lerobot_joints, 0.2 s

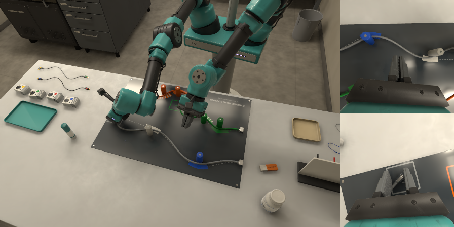R joints -9 83 27 -56 84 -73, 874 -229 22, 4 -59 -80, -100 -9 2, 31. L joints -9 49 95 -100 18 -88, 819 106 95, 65 -5 -76, -6 -100 1, 2. Camera 1235 319 801, -49 -33 -80, -47 88 -8
{"right_j1.pos": -8.9, "right_j2.pos": 83.0, "right_j3.pos": 26.8, "right_j4.pos": -56.4, "right_j5.pos": 84.2, "right_j6.pos": -73.2, "right_grip.pos": 33, "left_j1.pos": -8.8, "left_j2.pos": 48.8, "left_j3.pos": 94.9, "left_j4.pos": -100.5, "left_j5.pos": 18.5, "left_j6.pos": -87.7, "left_grip.pos": 2}

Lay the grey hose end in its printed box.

{"right_j1.pos": -8.9, "right_j2.pos": 82.9, "right_j3.pos": 26.7, "right_j4.pos": -56.3, "right_j5.pos": 84.3, "right_j6.pos": -73.3, "right_grip.pos": 34, "left_j1.pos": -8.8, "left_j2.pos": 48.7, "left_j3.pos": 94.8, "left_j4.pos": -100.2, "left_j5.pos": 18.5, "left_j6.pos": -88.0, "left_grip.pos": 44}
